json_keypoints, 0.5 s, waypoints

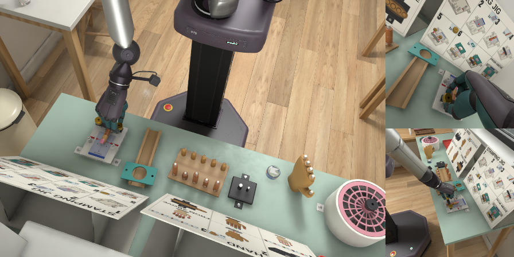R 419 -181 54, 0 0 -100, 99 -10 0, 9, tips 10 30 124, 19 63 125, 6 45 70, -10 42 62, -22 41 56. Base. Camera 909 142 942, -53 -10 -84, -29 95 7
{"arm": {"points": [419.3, -180.3, 173.6, 405.0, -179.1, 53.6, 433.8, -182.1, 53.6], "thumb": [10.5, 30.2, 124.1], "index": [19.0, 63.5, 125.4], "middle": [6.2, 44.7, 70.1], "ring": [-9.7, 42.0, 61.8], "little": [-21.9, 40.8, 55.8]}, "base": [0.0, 0.0, 0.000]}

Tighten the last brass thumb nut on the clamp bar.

{"arm": {"points": [419.1, -180.0, 174.0, 401.0, -178.4, 54.0, 437.3, -182.1, 54.0], "thumb": [12.2, 25.2, 124.0], "index": [16.4, 68.3, 125.2], "ring": [-9.7, 42.0, 61.9], "little": [-21.7, 40.8, 55.9]}}
